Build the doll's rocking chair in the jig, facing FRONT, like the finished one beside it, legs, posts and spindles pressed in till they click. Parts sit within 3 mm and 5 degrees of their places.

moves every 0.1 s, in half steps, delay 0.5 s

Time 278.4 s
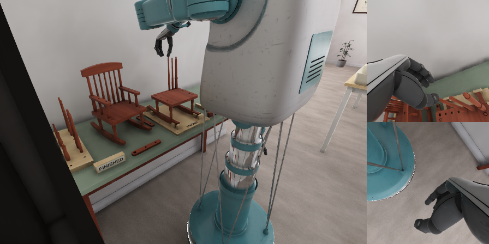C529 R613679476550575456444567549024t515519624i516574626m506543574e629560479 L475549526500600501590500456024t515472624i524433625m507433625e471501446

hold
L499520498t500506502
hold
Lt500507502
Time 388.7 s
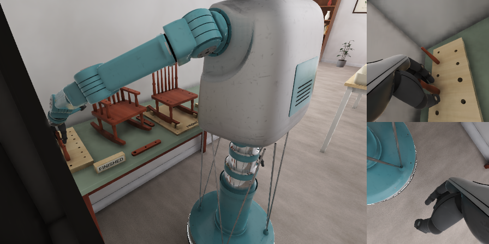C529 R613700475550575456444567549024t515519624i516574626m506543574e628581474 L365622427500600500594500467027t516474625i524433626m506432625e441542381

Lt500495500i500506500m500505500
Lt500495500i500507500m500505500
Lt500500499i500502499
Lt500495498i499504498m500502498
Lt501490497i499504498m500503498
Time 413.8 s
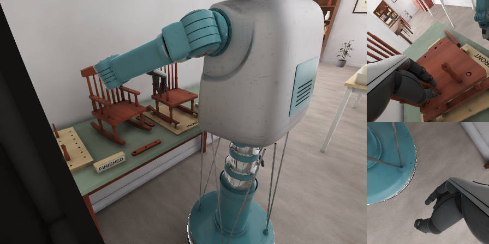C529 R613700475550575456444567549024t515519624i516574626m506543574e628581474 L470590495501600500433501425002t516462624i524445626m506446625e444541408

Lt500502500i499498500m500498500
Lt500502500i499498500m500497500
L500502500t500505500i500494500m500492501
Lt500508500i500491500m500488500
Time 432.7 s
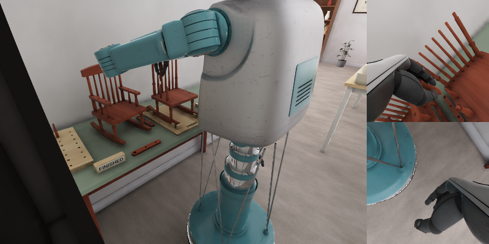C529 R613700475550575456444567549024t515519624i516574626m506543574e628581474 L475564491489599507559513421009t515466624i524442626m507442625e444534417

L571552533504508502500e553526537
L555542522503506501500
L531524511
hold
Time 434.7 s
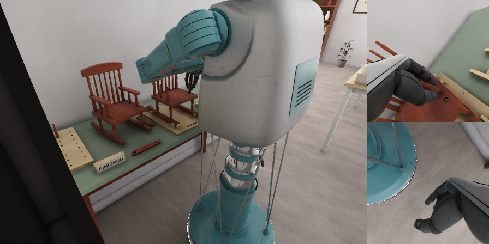C529 R613700475550575456444567549024t515519624i516574626m506543574e628581474 L510589510486598514546519413007t515465624i525443626m506443625e468548439

L498506504494500494500
L498504501
L500504500500500500500
hold
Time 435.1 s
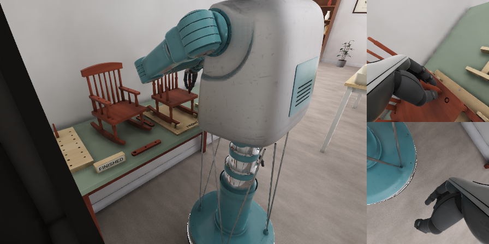C529 R613700475550575456444567549024t515519624i516574626m506543574e628581474 L509589511495600505547506412007t515465624i525443625m506443625e467547439

hold
L500506500t502487496i497508497m500505498
L500508500
L500510500
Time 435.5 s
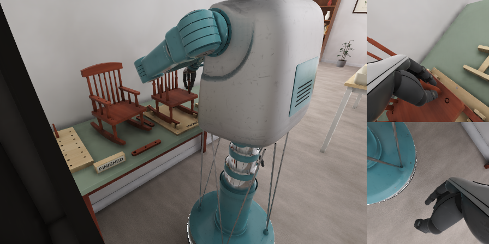C529 R613700475550575456444567549024t515519624i516574626m506543574e628581474 L509590512500600500547500412007t515465624i525443625m506443625e467547439

L500510500t502490497i499507497m500504498
Lt501497499i500502499m500501499
Lt500501500i500499500m500499500
Lt500501500i500499500m500498500
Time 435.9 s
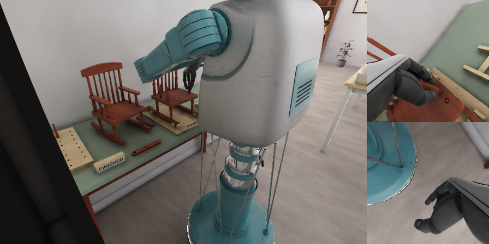C529 R613700475550575456444567549024t515519624i516574626m506543574e628581474 L509590512500600500547500412007t515465624i524443626m506443625e467547439

Lt500502500i500498500m500498500
Lt500502500i500498500m500497500
Lt500505500i500493500m500493501
Lt500507500i499491500m500490501
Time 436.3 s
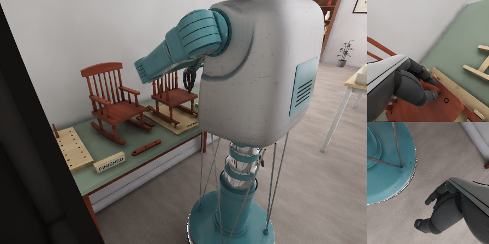C529 R613700475550575456444567549024t515519624i516574626m506543574e628581474 L509591512500600500547500412008t515466624i524442625m506443625e467547439

Lt500505500i499493500m501493500
Li500497500m501497500
L500496500
L500480500i500501500e494484506
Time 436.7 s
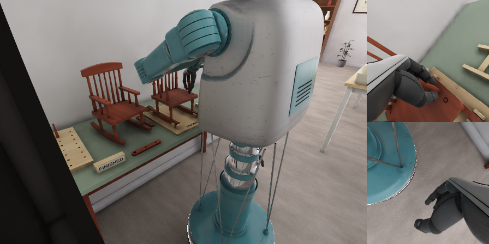C529 R613700475550575456444567549024t515519624i516574626m506543574e628581474 L509591512500600500547500412014t515469624i524439626m506440625e467548439

L500462500
L500452500
L500448500
L499440506
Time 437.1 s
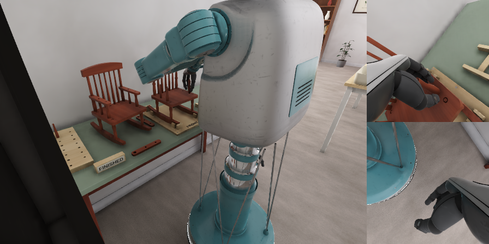C529 R613700475550575456444567549024t515519624i516574626m506543574e628581474 L509591512500600500547500412027t515474624i524432626m506432625e467548439

L496436512
L490452521
L483472525
L488488518499500498500
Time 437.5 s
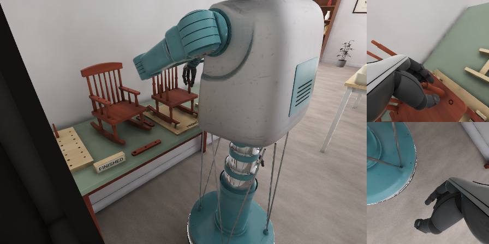C529 R613700475550575456444567549024t515519624i516574626m506543574e628581474 L509583512500600500547501412027t515474624i524432626m507432625e466544440

hold
hold
hold
L498512501
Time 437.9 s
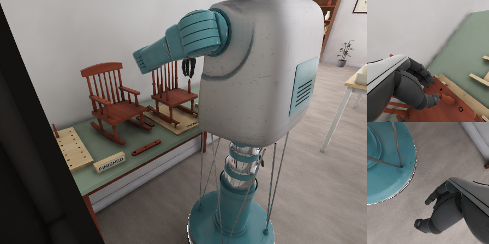C529 R613700475550575456444567549024t515519624i516574626m506543574e628581474 L507572515500600500547500412027t515474624i524432625m507432625e466539443

L498522504501500502500
L498522504
L499516503
L500512500e499498498
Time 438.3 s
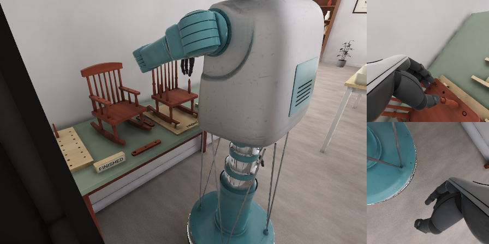C529 R613700475550575456444567549024t515519624i516574626m506543574e628581474 L506571516500600500547500412027t515474624i524432625m507432625e466537444

L499510498
L500512500
L502516499t501501501
L502520499
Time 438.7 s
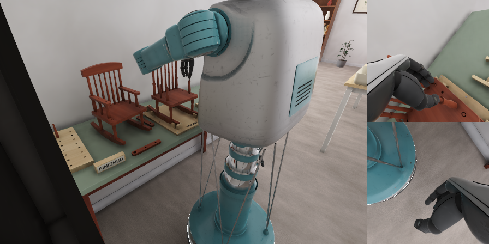C529 R613700475550575456444567549024t515519624i516574626m506543574e628581474 L506575517500600500547500412027t515474624i524432625m507432625e467539443

L502522499t501503502
L499526498t501505502
L499528498t501507502
Lt500509502
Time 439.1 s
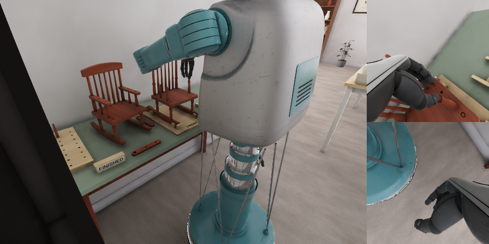C529 R613700475550575456444567549024t515519624i516574626m506543574e628581474 L506576517500600501547501412025t514472623i524432625m507432625e467539443

L498528497t500510502
Lt500511502
Lt500512503
Lt500513503
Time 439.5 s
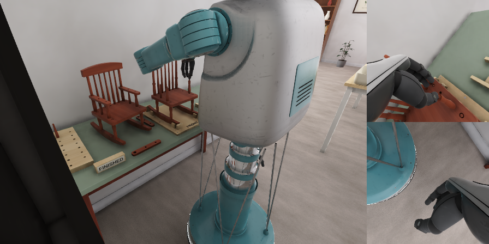C529 R613700475550575456444566549024t515519624i516574626m506543574e628581474 L507576517500600501547501412022t516469623i524432625m507432625e467539443

L497530495t499513503
L498532497t499513502
L498528497
hold
Lt501505501
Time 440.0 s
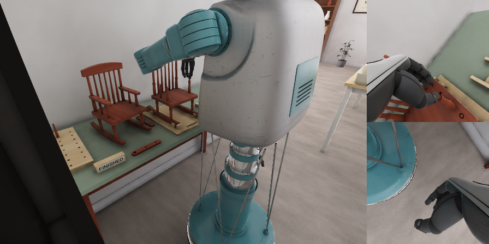C529 R613700475550575456444566549024t515519624i516574626m506543574e628581474 L507576518500600501547501412023t516470623i524432625m507432625e467539443

Lt502503501
hold
Lt502502501
L497520499t503501501
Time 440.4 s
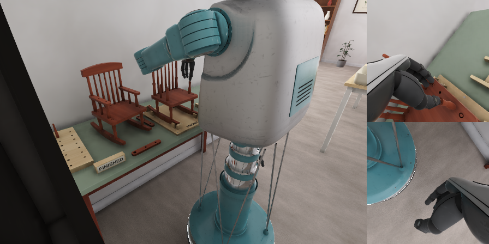C529 R613700475550575456444566549024t515519624i516574626m506543574e628581474 L507577517500600501547500412031t514478625i524432625m507432625e467539443

L497512499t503501500
L499504498t503500500
L499492498
L499478498t502499500
L500468500t500498500
L500478500t499497500
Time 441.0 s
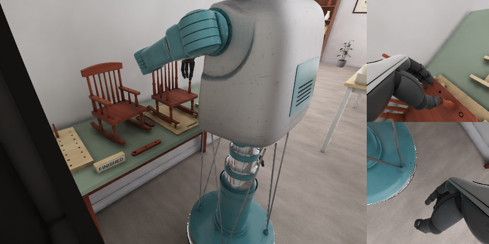C529 R613700475550575456444566549024t515519624i516574626m506543574e628581474 L507577517500600500547500412030t514478625i524432625m507432625e467539443

L500492500
Lt499499500
hold
hold
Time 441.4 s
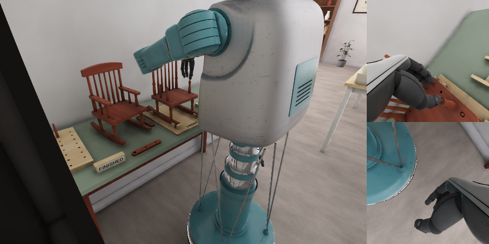C529 R613700475550575456444567549024t515519624i516574626m506543574e628581474 L506575517500600500547500412030t517477625i524432625m507432625e467539443

L476500477500494500500t499497499i500501500m500501500
L452498455500490500500t500492498i500503499m500503499e456502462
L430496436500488500500t500497500i500501500m500501500e440502444
L420496428500488500500t500494499i500503499m500502499e435502430
L416496426499490498500t501491498i499505499m500504499
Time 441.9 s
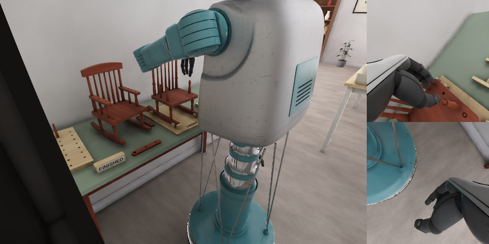C529 R613700475550575456444567549024t515519624i516574626m506543574e628581474 L506572517500600500547501412027t516475625i524432625m507432625e467537444

L413496425497492499500t500502500i500500501m500501500
L412496426498494501500i500498501
L413496428
L412496431500496500500e457484397
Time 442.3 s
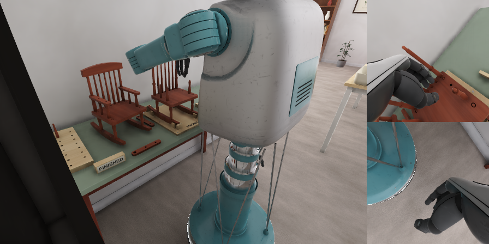C529 R613700475550575456444567549024t515519624i516574626m506543574e628581474 L497571509499600501552501415020t516469624i524434625m507434625e459538437

L409496430500494500500e465478394
L408498431497492499500e473478396
L407498434497490499500e482480399
L408498436500488500500e490478404
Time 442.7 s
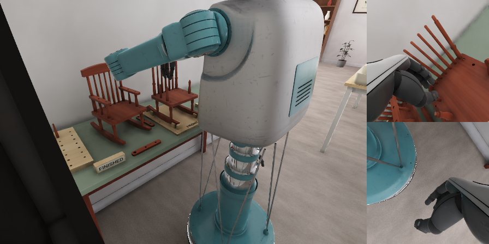C529 R613700475550575456444567549024t515519624i516574626m506543574e628581474 L479570493500600501557501418018t516468624i523435626m507435625e446538418

L407498437500486500500e497476407
L405500438500484500500e502476415
L404502436500482500500e508476424
L405508435500480500500e511478429
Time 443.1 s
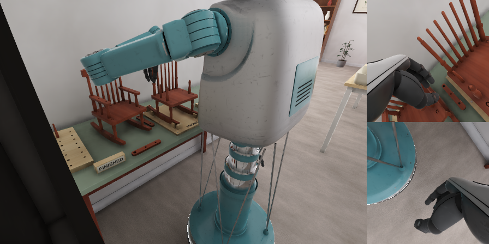C529 R613700475550575456444567549024t515519624i516574626m506543574e628581474 L460570479500600501560501420021t515471624i523435626m507435625e439535396

L407510434500478500500
L409514433500478500500
L410518432500480500500
L415524431500480500500
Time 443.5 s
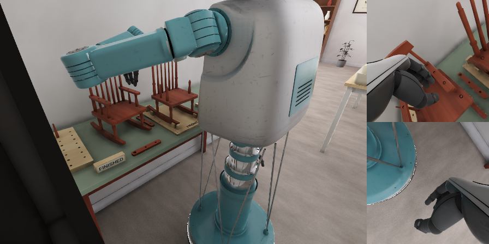C529 R613700475550575456444567549024t515519624i516574626m506543574e628581474 L440569465500600500568500427021t515471624i523435626m507435625e437530376

L418530429499478503500
L420538428499480503500
L423546429500482500500
L429556431500484500500
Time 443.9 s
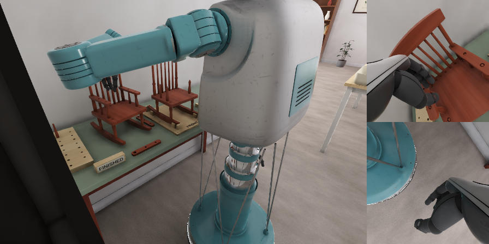C529 R613700475550575456444567549024t515519624i516574626m506543574e628581474 L420571452500600500578500438021t515471624i523435626m507435625e440525362

L433562434500486500500
L437570436501488502500
L443572437499490503500
L452570445498492501500
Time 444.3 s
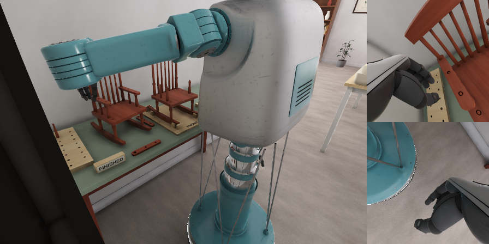C529 R613700475550575456444567549024t515519624i516574626m506543574e628581474 L403577437500600500587500450021t515471624i523435626m507435625e443523354

L462562456500494500500
L478538476
hold
hold
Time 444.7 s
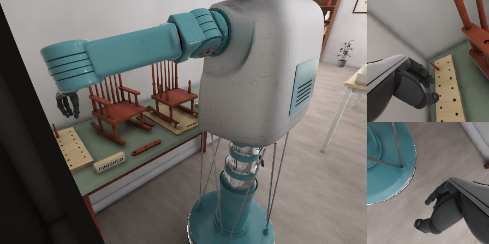C529 R613700475550575456444567549024t515519624i516574626m506543574e628581474 L388590423500600501591500459021t515471624i523434626m507435625e445524351

hold
hold
B501500500
B510500500
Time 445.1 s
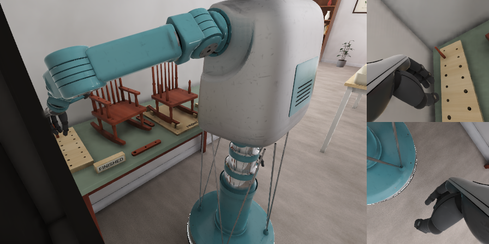C529 R613700475550575456444567549024t515519624i516574626m506543574e628581474 L380603414500600501593500463021t515471624i523434626m507435625e445527352

L500500500 B525500499
B538500499
B543500499
B537499499
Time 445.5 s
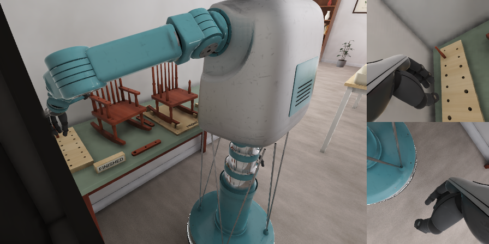C529 R613700475550575456444567549024t515519624i516574626m506543574e628581474 L380603414500600500593500463021t515471624i523434626m507435625e445527352

B522499499
hold
hold
hold
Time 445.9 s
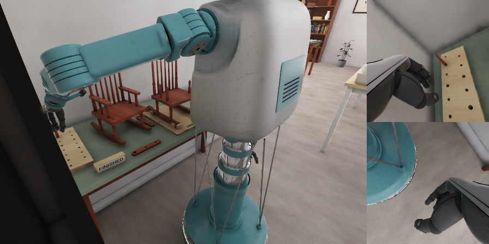C529 R605700484550575456444567550024t515519624i516574626m506543574e622581481 L372603423500600500593500463021t515471624i523434626m507435625e439527359

hold
hold
hold
L481486515
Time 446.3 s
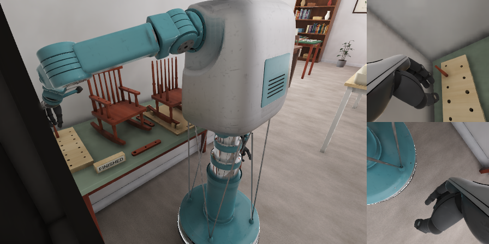C529 R599700490550575456444567550024t515519624i516574626m506543574e614581489 L366603430500600500593500463021t515471624i523434626m507435625e431527367

L462474534
L452482550
L450498556
L454514551
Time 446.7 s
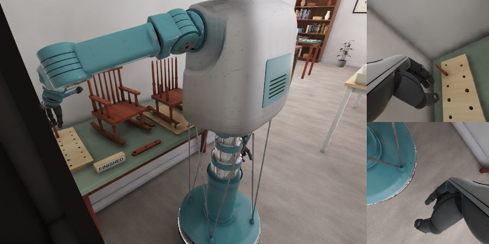C529 R599700490550575456444567550024t515519624i516574626m506543574e615581489 L366603429500600500593500463021t515471624i523434626m507435625e431527367

L464520540
L479514523
L493504507
hold
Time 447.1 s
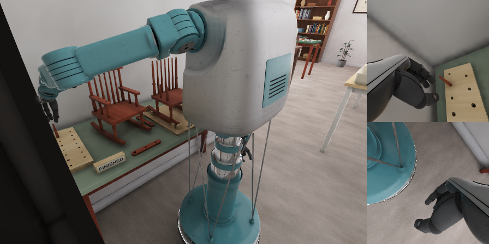C529 R599700490550575456444567550024t515519624i516574626m506543574e615581489 L359600437500600500593500463021t515471624i523434626m507435625e429530373

hold
hold
hold
hold
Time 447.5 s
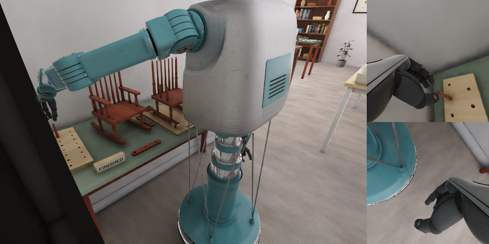C529 R599700490550575456444567550024t515519624i516574626m506543574e615581489 L352602444500600500593500463021t515471624i523434626m507435625e426535386

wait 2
L499520498
L499538498497500499500
L500548500
L500546500
L500546500
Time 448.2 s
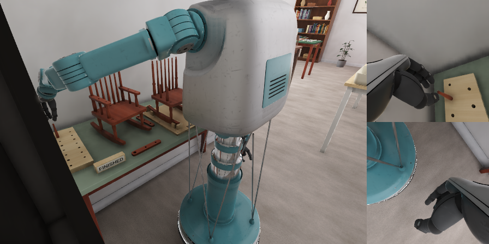C529 R599700490550575456444567550024t515519624i516574626m506543574e615581489 L352602444500600500593500463021t515471624i523434626m507435625e426535386

L500544500
L500544500
L500540500
L500526500
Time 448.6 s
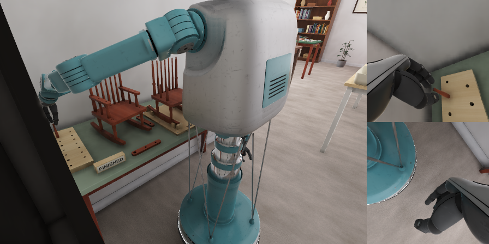C529 R599700490550575456444567550024t515519624i516574626m506543574e615581489 L352609443500600499593499463021t515471624i523434626m507435625e427538389

hold
hold
Lt500498501i500503500m500502501
Lt500496501i500505500m500504501
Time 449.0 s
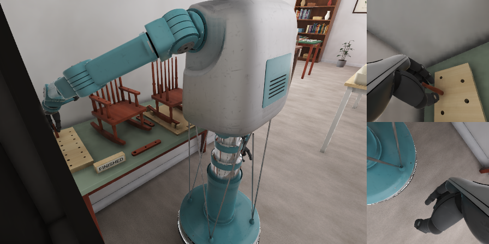C529 R599700490550575456444567550024t515519624i516574626m506543574e615581489 L352618443500600499593499463021t515471624i523434626m507435625e428543393

Lt500495500i500506500m500505500
Lt500494500i500506500m500506500
Lt500494500i500506500m500506500
Lt500495500i500506500m500505500
Li500506500m500506500
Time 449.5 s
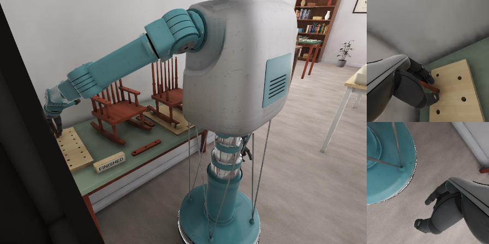C529 R599700490550575456444567550024t515519624i516574626m506543574e615581489 L352622443500600499593500463021t515471624i523435626m507435625e429544395

Lt500496499i500502499m500502499
Lt500492497i499503498m499503498
Lt501488496i499504498m499504497
hold
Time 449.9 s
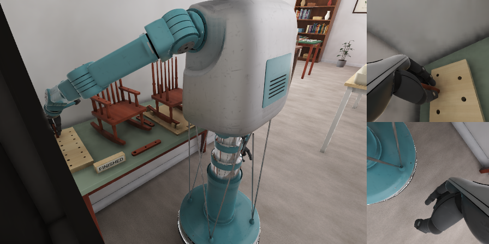C529 R599700490550575456444567550024t515519624i516574626m506543574e615581489 L352622443500600499593500463008t515465625i524442626m507442626e429544395

Li499506498m500505498
hold
hold
L502478499
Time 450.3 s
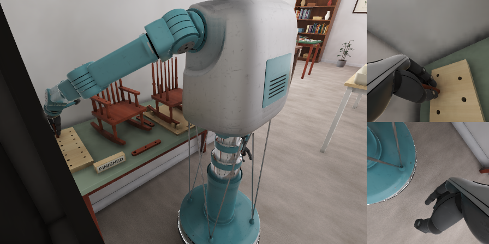C529 R599700490550575456444567550024t515519624i516574626m506543574e615581489 L352621443500600499593500463005t515464625i524444626m507444626e428544395

L506458494
L523454476e496464436
L543464456
L560476435
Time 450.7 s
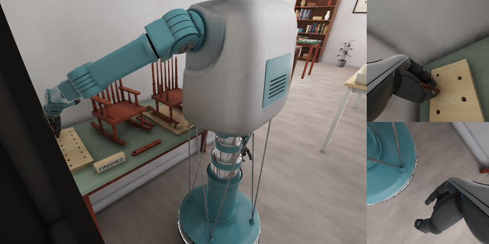C529 R599700490550575456444567550024t515519624i516574626m506543574e615581489 L352621443500600499593500463003t515462624i524445626m506444625e429544395

L571488423
L577496419
L575500421
L569500429
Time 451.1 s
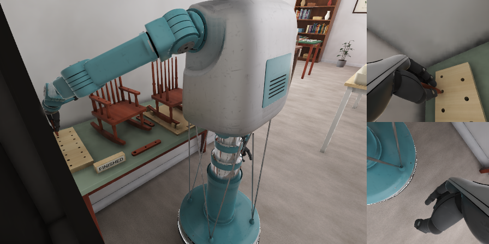C529 R600700490550575456444567550024t515519624i516574626m506543574e615581489 L354615441500600499593500463003t515462624i524445626m506444626e428540388

L558500443
L536500467
L513500487
hold
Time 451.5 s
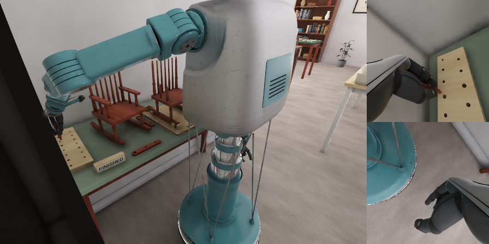C529 R599700490550575456444567550024t515519624i516574626m506543574e615581489 L368611426499600499593500463003t515462624i524445626m506444626e432530367

hold
hold
B497497500
B491490500
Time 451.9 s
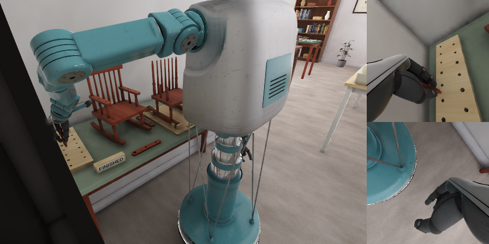C529 R599700490550575456444567550024t515519624i516574626m506543574e615581489 L380611415500600499593500463003t515462624i524445626m506444626e436521357

L503498501 B483480500
B475469500
B468461500
B464456500
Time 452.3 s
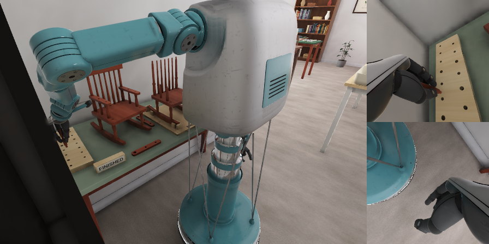C529 R599700490550575456444567550024t515519624i516574626m506543574e615581489 L380611414500600499593499463003t515462624i524445626m506444626e436520357

Li498507498 B463454499
B463455499
B465458500
B470464500
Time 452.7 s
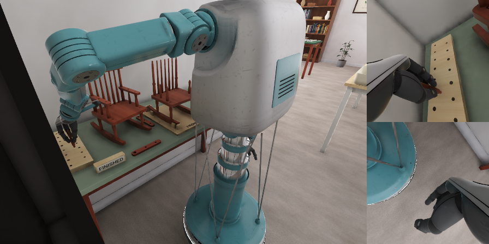C529 R610700490550575456444567550024t515519624i516574626m506543574e625581489 L390612415501600499593499463003t515462624i524445626m506444626e447520358

Lt502491497i498505497 B477473500
Lt502493498i498505498m500504498 B486482500
B494492500
hold
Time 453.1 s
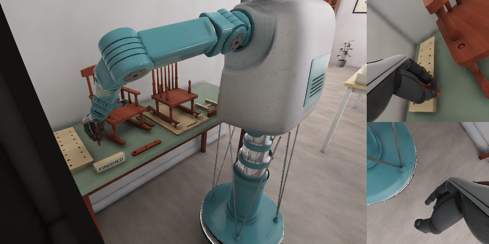C529 R636700492550575456444567550024t515519624i516574626m506543574e651581491 L416611417500600499593499463003t515462624i524445626m506444626e473520360

Li499505498m500503499
hold
hold
hold
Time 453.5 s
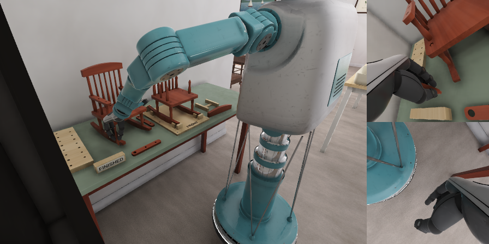C529 R653700493549575456444566550024t515519624i516574626m506543574e668581492 L433611418500600499593500463003t515463625i524445625m506444626e490520361

hold
L508470509500510500500
L519438521498520501500
L527414530497528502500
